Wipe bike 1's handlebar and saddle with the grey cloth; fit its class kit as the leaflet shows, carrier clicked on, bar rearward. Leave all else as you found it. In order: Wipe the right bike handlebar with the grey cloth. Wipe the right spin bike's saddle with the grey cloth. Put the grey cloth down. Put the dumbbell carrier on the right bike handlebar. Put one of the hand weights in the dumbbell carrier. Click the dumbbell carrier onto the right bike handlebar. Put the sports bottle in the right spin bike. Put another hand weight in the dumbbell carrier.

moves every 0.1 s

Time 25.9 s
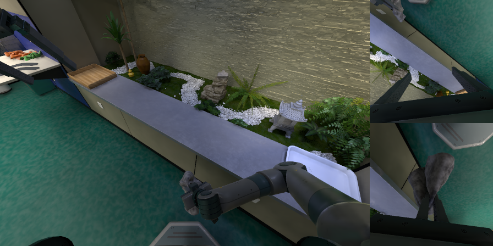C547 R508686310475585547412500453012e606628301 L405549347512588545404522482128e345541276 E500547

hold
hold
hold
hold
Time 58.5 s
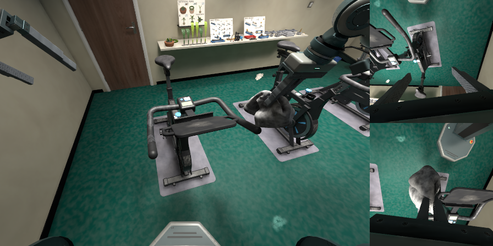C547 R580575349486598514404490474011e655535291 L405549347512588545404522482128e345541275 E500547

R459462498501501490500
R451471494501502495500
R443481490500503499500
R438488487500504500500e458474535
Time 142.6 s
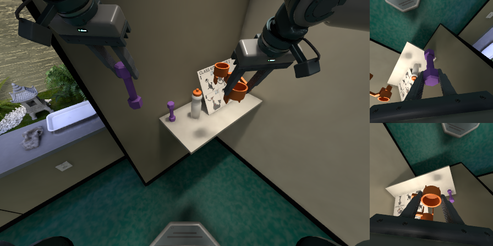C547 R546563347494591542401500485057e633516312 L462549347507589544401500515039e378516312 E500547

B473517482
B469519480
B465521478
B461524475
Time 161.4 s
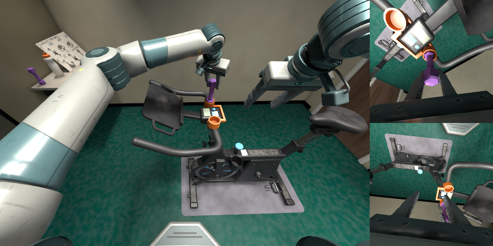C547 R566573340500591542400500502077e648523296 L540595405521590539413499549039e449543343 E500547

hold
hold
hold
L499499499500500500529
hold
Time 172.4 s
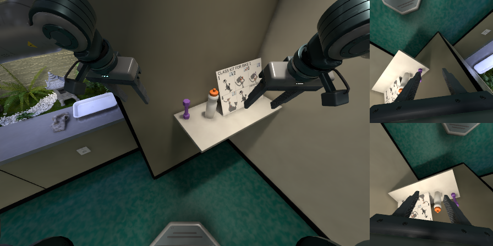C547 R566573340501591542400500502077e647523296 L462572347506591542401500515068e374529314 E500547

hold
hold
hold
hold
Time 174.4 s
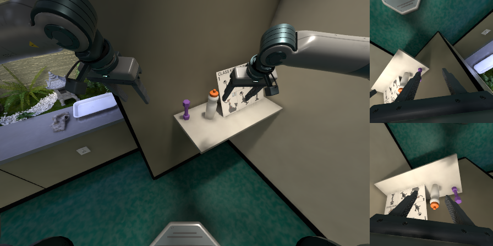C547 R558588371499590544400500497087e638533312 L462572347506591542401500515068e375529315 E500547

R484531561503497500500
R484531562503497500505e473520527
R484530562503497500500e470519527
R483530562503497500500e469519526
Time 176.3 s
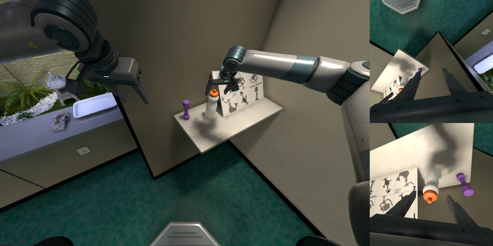C547 R547610412496588548400500490095e619547329 L462573347507591542401500515068e375529315 E500547

hold
hold
hold
R500510505
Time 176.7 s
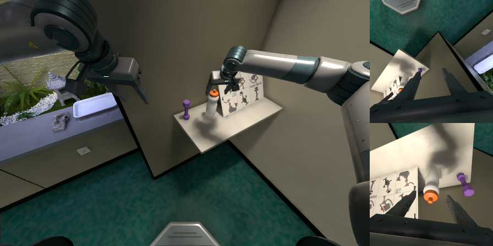C547 R548610412495588548400500490095e619547329 L462573347507591542401500515068e375529315 E500547

R499522512
R499532517
R499534519
R499532517
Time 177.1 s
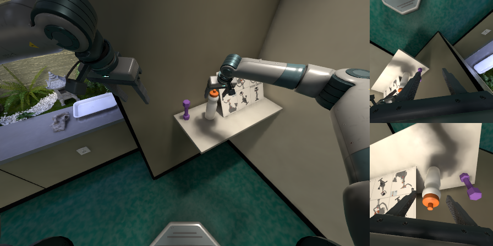C547 R547620418496588547400500491095e616552331 L462573347506591542401500515068e375529315 E500547

R499528515e485516508
R499522511e488511506
R499516509
hold
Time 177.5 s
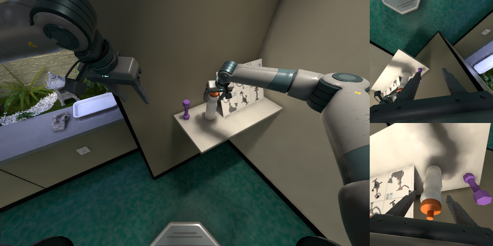C547 R547627422496588548400500491095e612556332 L462572347507591542401500515068e375529315 E500547

R500504502
hold
hold
hold
R500499498500500500460
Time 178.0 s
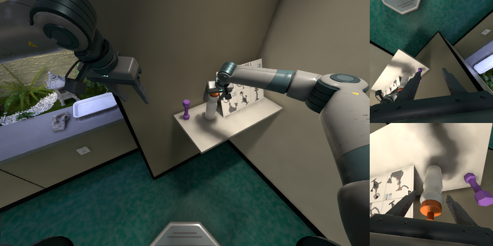C547 R547628423496588548400500491095e612557333 L462572347507591542401500515068e375529315 E500547

R500499498500500500460
R500499499500500500460
R501499499500500500460
R501497499500500500490
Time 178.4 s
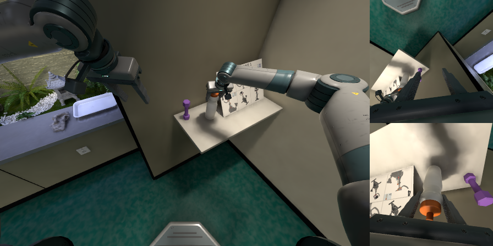C547 R547628423496588548400500490063e612557333 L462572347507591542401500515068e375529315 E500547

R501489499500500500490
R500478499500500500490
R500458497
R499443492
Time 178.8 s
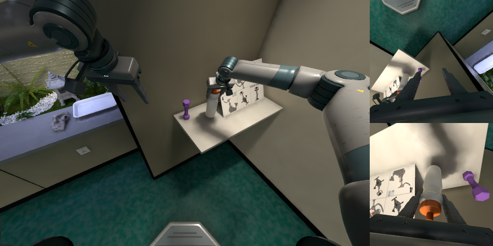C547 R547621422496588547400500490063e612554332 L462572347506591542401500515068e375529314 E500547

R500436481e510468494
R499439470501499500500e514468491 L502500500
R500444460e519469487 L510510513501502500500
R499448454e521474485 L520521528501503500500
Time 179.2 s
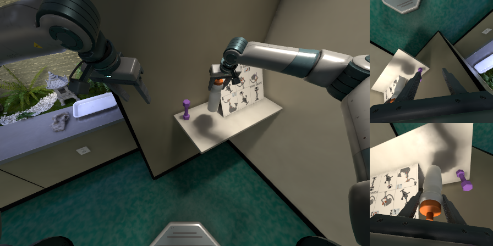C547 R547601413495588548401500490063e617543330 L464574350507591542401500516068e376530316 E500547

R500450451500499500500e521475484 L527530539501504500500
R500451449e520473483 L531533544502505499500
R500451448500498500500e518473483 L531533545502505499500
R500450447e516472483 L531533544503505499500
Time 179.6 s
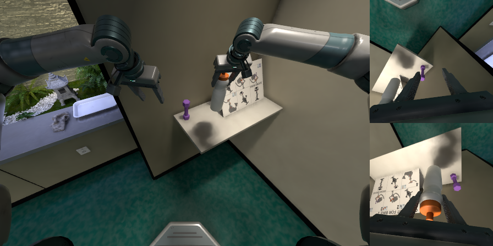C547 R547588399495588548401500489063e624534323 L472584362509590542402500521068e383537323 E500547

R499449447e514472483 L531533544503505499500
R499449447500499500500e513473483 L531533544503506499500
R499450448e510474484 L531533545503506500500
R499450448500499500500e509472483 L531533545503505500500
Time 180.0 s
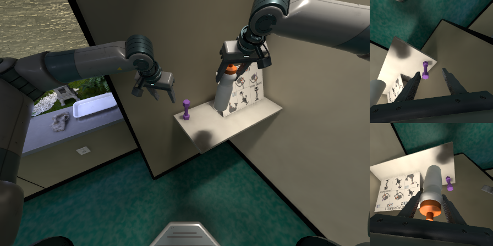C547 R547570380494588548401500487063e628525318 L484596380513589543404500528068e392545329 E500547

R499450448500499500500e507471483 L531534545503505499500
R499449447500498500500e506471482 L531533545503505499500
R498449447e505471482 L530533545503505499500
R498450447e505470481 L530533545503505499500
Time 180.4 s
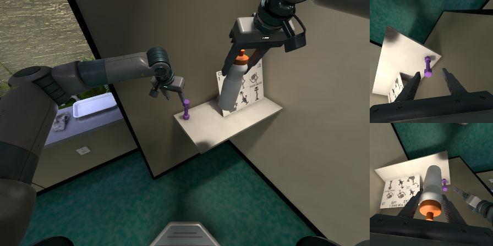C547 R546554363493588547401500485063e631515311 L494608395515589544406500533068e402553335 E500547

R498450448500499500500e503470481 L530533545503505499500
R499453451e502472482 L529531542503505499500
R499465464500499500500e501481487 L521521530
Re500489493 L511511516
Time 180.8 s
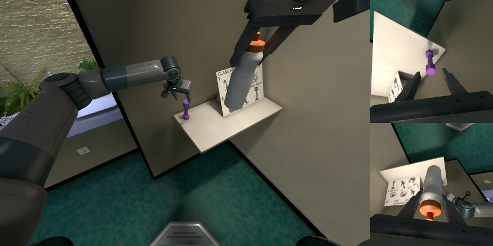C547 R546540349493588547401500484063e631505305 L502618408518588544407500537068e413559339 E500547

hold
R498496497
hold
hold
hold
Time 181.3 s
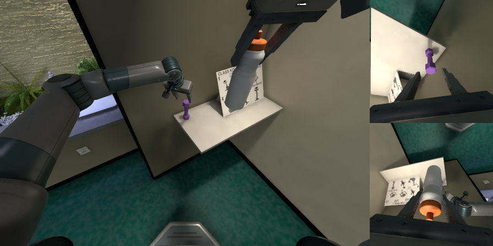C547 R546540348493588547401500484063e631504304 L503618409518587545407500538068e415560339 E500547

hold
R498497498
R497497498
hold
hold
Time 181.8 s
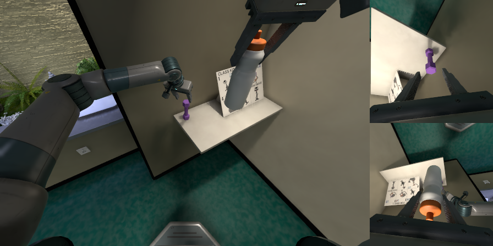C547 R546540348493588547401500484063e631504304 L503618409518587545407500538068e415560339 E500547

hold
hold
L503510504
R499498498 L506522511
L508531515
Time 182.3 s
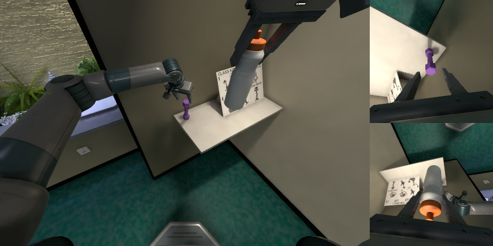C547 R546539348493588547401500484063e631504305 L504621410518587545407500538068e416562340 E500547

L508533517
L507531516
L507529514
R499497497 L505522510
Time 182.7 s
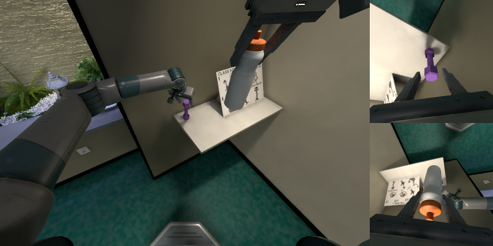C547 R546540348493588547401500484063e631504304 L507632416518587545407500538068e422568340 E500547

L503516507
L501508504
L500503501
hold
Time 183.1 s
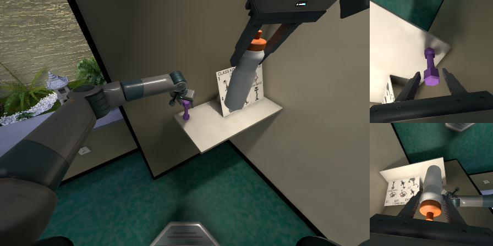C547 R546540348493588547401500484063e631504304 L508637418518587545407500538068e425570340 E500547

hold
hold
L499498499500500500460
L499498499500500500460
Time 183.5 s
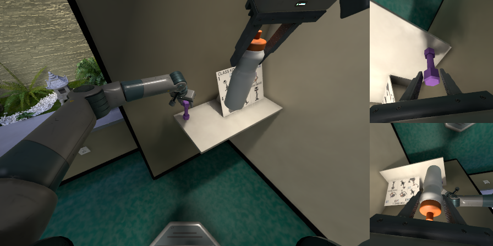C547 R546540348493588547401500484063e631504304 L508637418518587545407500538040e425570340 E500547

L499498499500500500460
L499498499500500500490
L499497499500500500490
L499489499500500500490
L499479498
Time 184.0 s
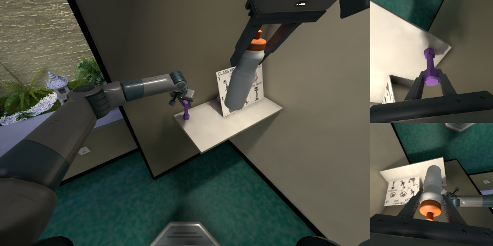C547 R546540348493588547401500484063e631504304 L508637418518588545407500538039e425570340 E500547

L499460497
L497447494
L491441486501499500500
L485444476501498500500
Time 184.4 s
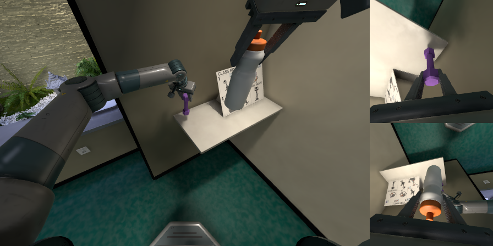C547 R546540347493588547401500484063e631504304 L507622417518587545407500537039e422562340 E500547

L478449467501497500500
L474453460500496499500
L472455457499496499500
L471455455499496500500
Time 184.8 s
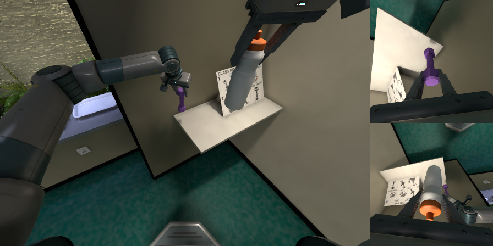C547 R546540348493588547401500484063e631504304 L500607405517587546406500534040e411553338 E500547

L471455455500496500500
L471455455500496500500
L471456455500496500500
L471456455500496500500
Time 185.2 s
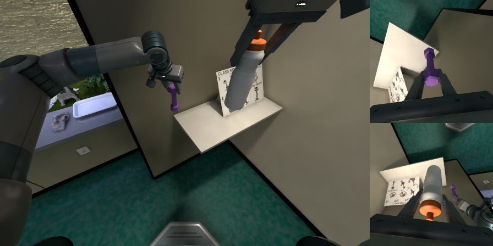C547 R546540348493588547401500484063e631504304 L490592391515587547404500530039e400544334 E500547

L471455455500496500500
L471455455500496500500
L471455455499495500500
L471456455499495500500
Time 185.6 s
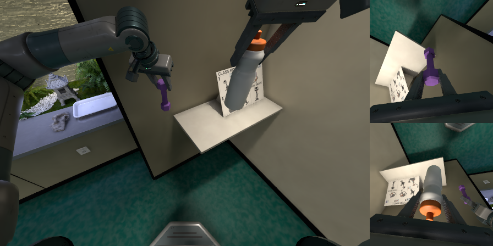C547 R546540348493588547401500484063e631504304 L482580378513587548403500526039e391535328 E500547

L471456455500496500500
L471456455500496500500
L471456455500496500500
L471455455500496500500
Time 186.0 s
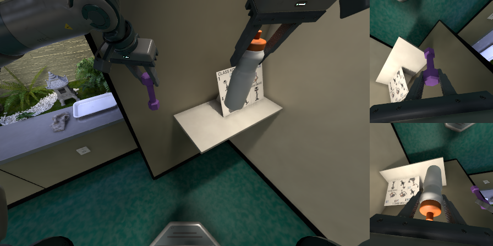C547 R546540348493588547401500484063e631504305 L472564362510587548402500520039e383526321 E500547

L472456455500496500500
L473458457500496500500
L481469469
hold
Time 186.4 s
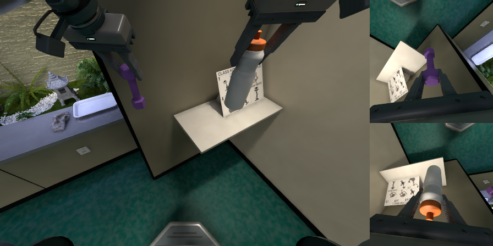C547 R546540348493588547401500484063e631504305 L463551349508587548401500516039e377518313 E500547

L496493493
hold
hold
hold
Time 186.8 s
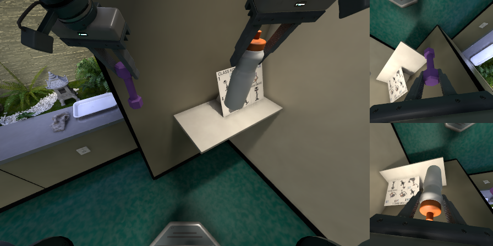C547 R546540348493588547401500484063e631504305 L462550348508587548401500516039e377518312 E500547

hold
hold
L501497497
hold
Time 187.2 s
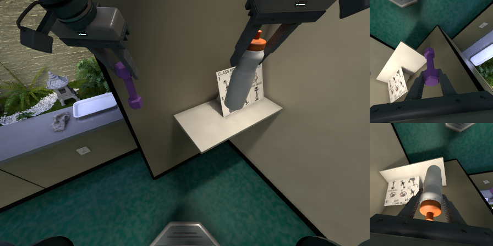C547 R546540348493588547401500484063e631504305 L462549348508587548401500516039e377518312 E500547

hold
hold
hold
hold
B498503499
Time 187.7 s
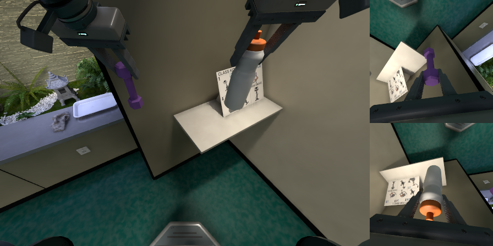C547 R546540348493588547401500484063e631504305 L462549348508587548401500516039e377517312 E500547

B494509497
B489515494
R496496495501500500500 B484521492
B480528490
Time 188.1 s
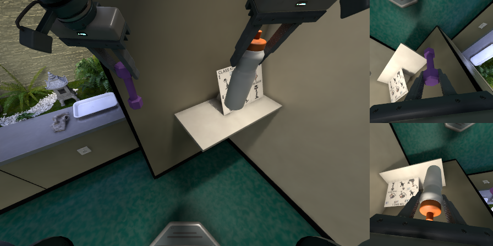C548 R546540347492588547401500484063e630504304 L462549347508587548401500516039e376517311 E500547

B476534487
B473538485
B470542484
B467546483
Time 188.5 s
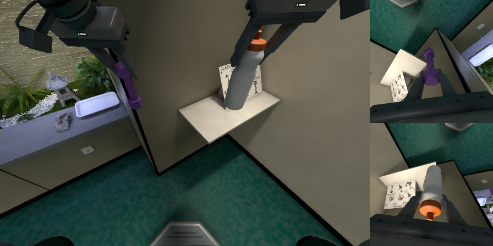C547 R546540348492588547401500484063e631504304 L462549347508587548401500516039e377517312 E500547

B464550481
B462553480
B461555479
B460557479
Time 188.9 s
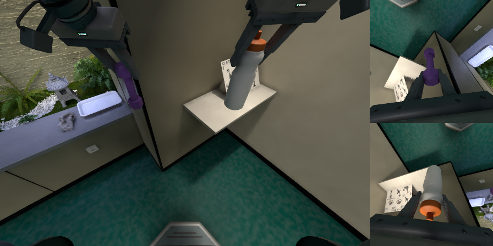C547 R546540348492588547401500484063e631504305 L462549347508587548401500516039e377517312 E500547

B459558478
B459558478
B460557479
B461555479
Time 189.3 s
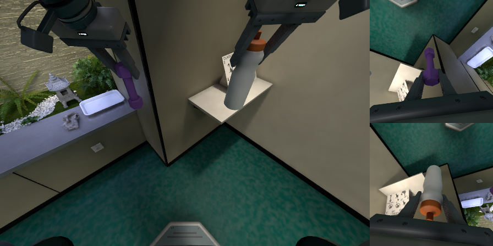C547 R546540348492588547401500484063e632504305 L462549348508587548401500516039e377518313 E500547

B463553480
B465550481
B467547482
B469543484
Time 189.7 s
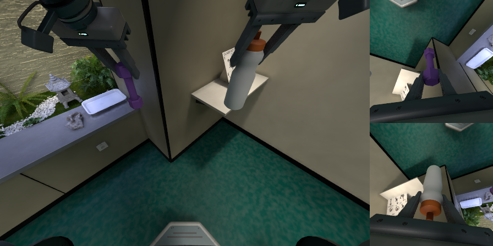C547 R546540348492588547401500484063e632504305 L462549348508587548401500516039e377518313 E500547

B472538486
B476533487
B480528489
B484522492
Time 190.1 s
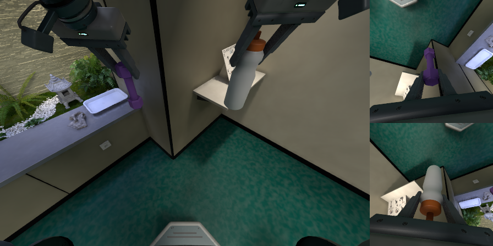C547 R546540348493588548401500484063e632504305 L462549348508587548401501516039e378518313 E500547

B489515494
B493509496
hold
B496499498
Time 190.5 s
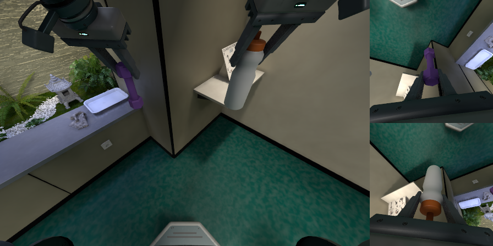C547 R546540348493588547401500484063e632504305 L463550348508587548401501516039e378518313 E500547

B490495495
B482493491
B475490487
B469488483
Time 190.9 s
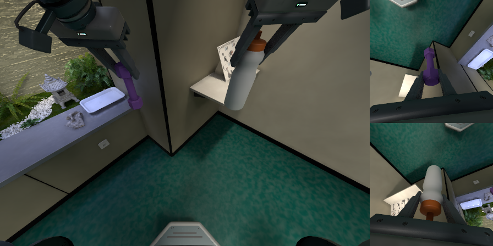C548 R546540347493588547401500484063e632504303 L462550347508587548401501516039e377517311 E500547

B462485480
B457483477
B452481475
B447480472
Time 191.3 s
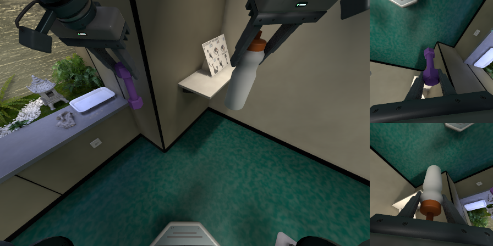C547 R546540347492588547401500484063e632504304 L462549347508587548401500516039e377517312 E500547

B443478469
B440477468
B437476467
B435475466
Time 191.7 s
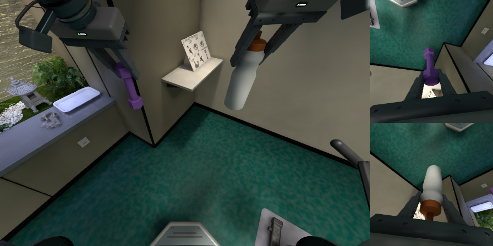C547 R546540347492588547401500484063e634504299 L462549347508587548401500516039e380517310 E500547

B434475465
B434475465
B434475465
B436475465
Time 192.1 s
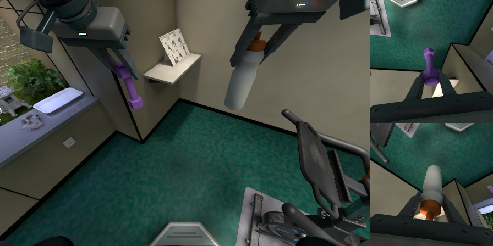C547 R546540348492588547401500484063e631504304 L462549347508587548401500516039e377517312 E500547

B438476466
B440477469
B443479471
B448480472
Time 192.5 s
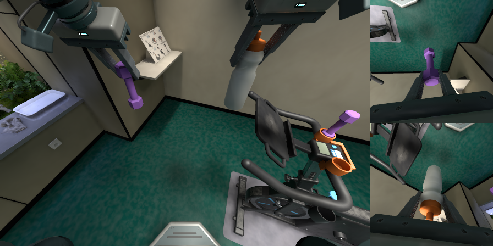C547 R546540348492588547401500484063e633504300 L462549348508587548401500516039e379518311 E500547

B453482474
B459484478
B464486481
B470488484
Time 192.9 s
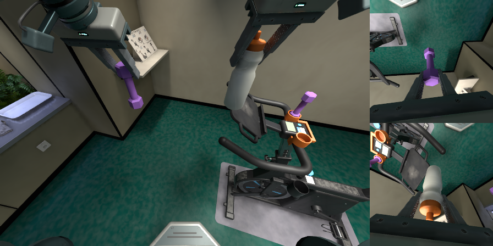C547 R546540348492588548401500484063e632504303 L462549348508587548401500516039e378518312 E500547

B477491488
B484493491
B491496495
B497497497
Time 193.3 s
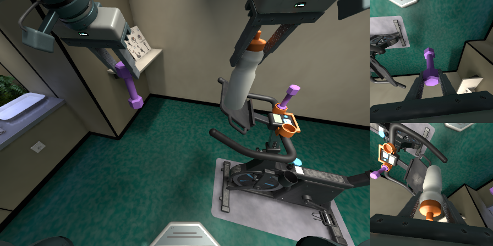C547 R546540348492588548401500484063e631504306 L462549348508587548401500516039e377518313 E500547

B499490493
B498478485
B496465477
B493454469
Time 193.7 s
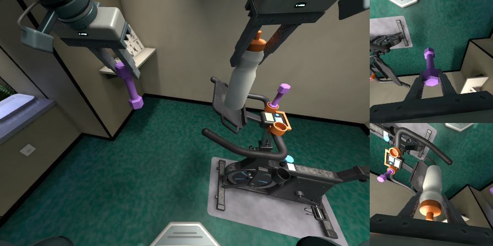C548 R547540348493588547401501484063e635504304 L463550347509587548401501516039e381517312 E500547

B492446462
B491441459
B491439458
B491441459
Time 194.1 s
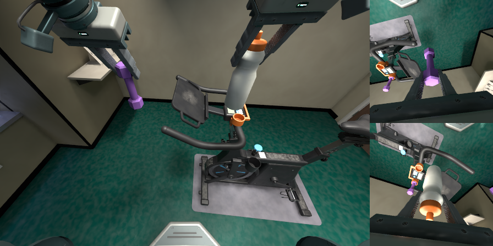C547 R546540348492588547401500484063e631504304 L462549347508587548401500516039e376517312 E500547

B492445461
B493452465
B494461472
B496472480
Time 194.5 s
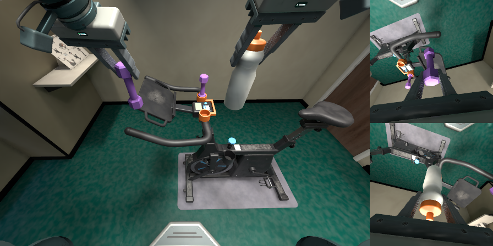C547 R546540348492588547401500484063e630504305 L462549347508587548401500516039e375517312 E500547

B498485489
hold
hold
hold
